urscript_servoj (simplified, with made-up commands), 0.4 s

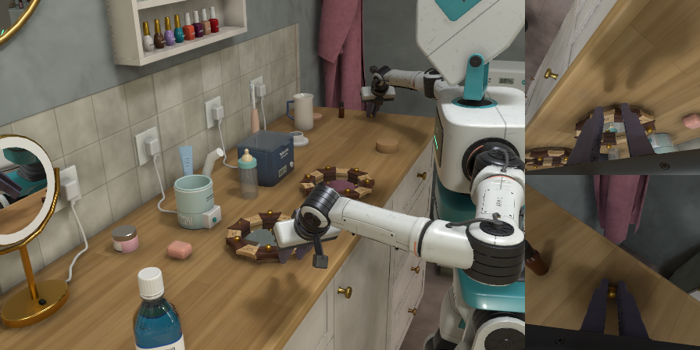R joints 79 83 -87 33 -105 49 33, 330 -947 17, 17 -62 -77, -96 -27 0, 15. L joints 95 84 -94 110 -65 58 -40, 467 289 63, 33 -55 -76, 86 51 0, 29. Torso joints 395. Base. Camera 276 1338 715, 21 -90 -39, -98 -21 -5
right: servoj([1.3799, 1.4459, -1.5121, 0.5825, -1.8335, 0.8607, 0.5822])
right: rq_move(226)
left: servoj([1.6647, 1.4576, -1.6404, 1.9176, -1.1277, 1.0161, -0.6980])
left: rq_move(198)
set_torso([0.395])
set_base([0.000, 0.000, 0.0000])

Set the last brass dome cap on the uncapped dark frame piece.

right: servoj([1.4548, 1.5050, -1.4767, 0.7092, -1.9279, 0.9516, 0.5995])
right: rq_move(255)
set_base([0.000, 0.000, -0.0001])
